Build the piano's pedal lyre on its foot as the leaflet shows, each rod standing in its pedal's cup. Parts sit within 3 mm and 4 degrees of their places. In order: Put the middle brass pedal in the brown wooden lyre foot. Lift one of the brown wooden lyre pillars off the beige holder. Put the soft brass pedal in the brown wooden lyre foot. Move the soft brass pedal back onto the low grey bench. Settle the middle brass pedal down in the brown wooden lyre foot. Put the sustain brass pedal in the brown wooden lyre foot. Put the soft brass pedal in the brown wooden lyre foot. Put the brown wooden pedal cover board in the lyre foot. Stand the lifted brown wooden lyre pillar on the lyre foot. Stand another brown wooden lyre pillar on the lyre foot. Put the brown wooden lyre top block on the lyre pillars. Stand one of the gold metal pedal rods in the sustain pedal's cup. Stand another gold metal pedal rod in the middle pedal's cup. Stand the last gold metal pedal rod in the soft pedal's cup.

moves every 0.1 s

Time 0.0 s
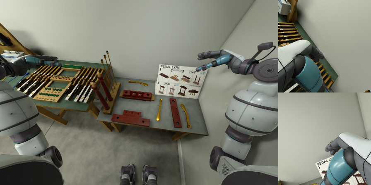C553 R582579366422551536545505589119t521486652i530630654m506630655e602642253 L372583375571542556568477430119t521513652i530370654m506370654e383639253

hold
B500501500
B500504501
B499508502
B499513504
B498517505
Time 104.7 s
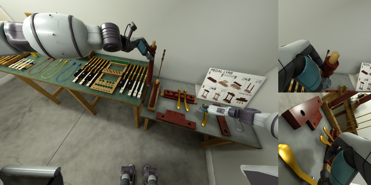C553 R639679342514586549407495535016t524532633i526583635m509554593e668550232 L515577381573568492489500401010t521464653i523422654m509444579e365531319

R517513485500501500500
R508514493
R503510499
hold
hold
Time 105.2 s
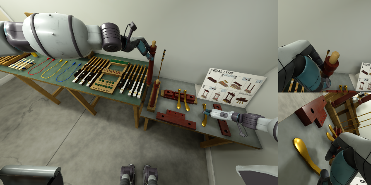C553 R646685336515586549407495536016t524532633i526583635m509554593e668551231 L515577381573568492489500401010t521464653i523422654m509444579e364531319

hold
hold
R500506500 Lt505475492i504523491
R500512502
R500517502499501500500
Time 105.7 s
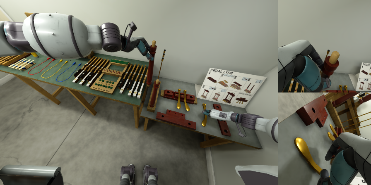C553 R646687336515586549407495536016t524532633i526583635m509554593e667553233 L515577381573568492489500401010t522464653i523422654m509444579e365531319

R500517503e498509512
R500517503
R500514503
R500513501
R500510500
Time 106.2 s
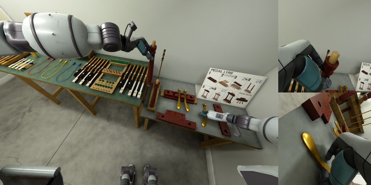C553 R646695337515586548407495537016t524532633i526583635m509554593e666558237 L515577380573568492489500401010t522464653i523422654m509444579e364531319

R501505500
hold
hold
hold
R500502500t500503501i500497500
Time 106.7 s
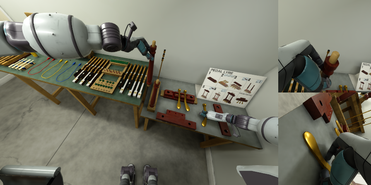C553 R646696337515586548407496537015t524533632i526583635m509554593e666558238 L515577381573568492489500401010t522464653i523422654m509444579e365531319

Rt500504501i500495500
hold
Rt501503500i500495500
Ri500496500
Ri500496500
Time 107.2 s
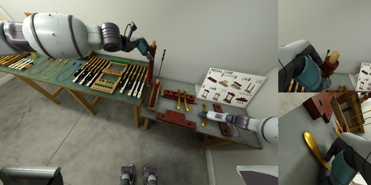C553 R646696337515586548407495537008t523537633i526578635m509554593e666558238 L515577381573568492489500401010t522464653i523422654m509444579e365531319

Rt501502500i501496500
Rt500502501i500496501
Rt500503501i500496501
Rt500499501i500496501
Rt501498500i501495500
